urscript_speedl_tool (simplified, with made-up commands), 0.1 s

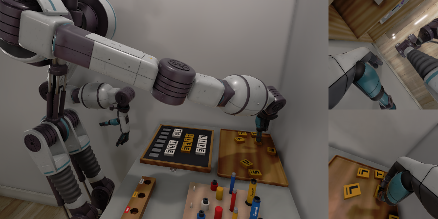R 451 515 984, -2 100 2, 49 0 87, 5, tips 21 39 153, 25 75 155, 9 54 82. L -291 606 1173, -73 63 27, -62 -78 12, 119, tips 21 14 152, 30 -130 154, 6 -130 154. Base. Camera 1374, 0 36 93, 100 -1 0

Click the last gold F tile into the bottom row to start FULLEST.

right: speedl(in_tool([0.004, 0.000, -0.058, 0.00, 0.00, 0.00]), a=5)
right: rq_move(255)
right: set_thumb([0.000, 0.000, 0.000])
right: set_index([0.000, 0.000, 0.000])
right: set_middle([0.000, 0.011, -0.009])
left: speedl(in_tool([0.000, 0.000, 0.000, 0.00, 0.00, 0.00]), a=5)
left: rq_move(0)
left: set_thumb([0.000, 0.000, 0.000])
left: set_index([0.000, 0.000, 0.000])
left: set_middle([0.000, 0.000, 0.000])
set_base([0.000, 0.000, 0.00])
